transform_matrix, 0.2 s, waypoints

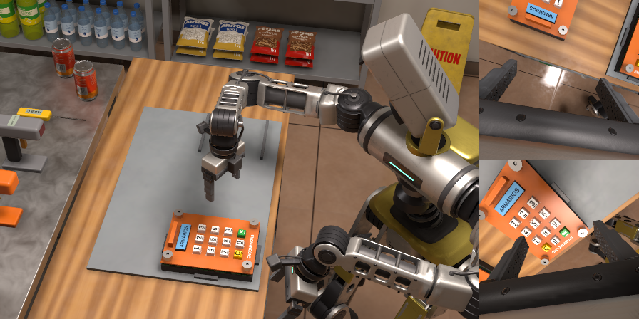R 406 -298 190, 0 0 -100, -97 -24 0, 91. L 540 64 234, 33 -27 -90, -64 -77 0, 110. Base. Camera 1147 654 1472, -45 -55 -70, -79 61 3
right matrix: 0.236 -0.972 -0.004 0.406 -0.972 -0.236 0.005 -0.298 -0.005 0.002 -1.000 0.190; gripper: 0.091
left matrix: 0.697 -0.636 0.332 0.540 -0.574 -0.772 -0.274 0.064 0.430 0.000 -0.903 0.234; gripper: 0.110
base: 0.000 0.000 0.000

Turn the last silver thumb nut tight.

right matrix: 0.243 -0.970 -0.003 0.466 -0.970 -0.243 0.002 -0.358 -0.002 0.003 -1.000 0.244; gripper: 0.110
left matrix: 0.696 -0.636 0.332 0.539 -0.574 -0.771 -0.274 0.064 0.431 0.000 -0.902 0.234
